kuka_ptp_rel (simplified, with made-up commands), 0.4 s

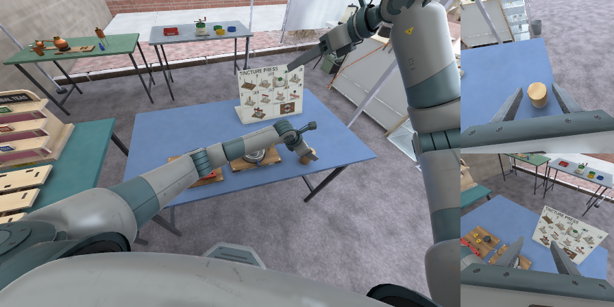R joints 75 33 -40 97 -105 87 4, 739 -136 426, 47 53 -70, 74 -67 0, 71. L joints 51 -4 -64 78 -136 57 0, 637 -294 86, 29 -67 -68, -92 -39 0, 78. Torso joints 725. Base. Camera 130 10 663, 60 10 -79, 16 -99 0

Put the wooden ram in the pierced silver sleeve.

L: PTP_REL {A1 0.02, A2 -0.06, A3 -0.02, A4 -0.13, A5 0.06, A6 0.02, A7 -0.05}
L: GRIP(46.4)
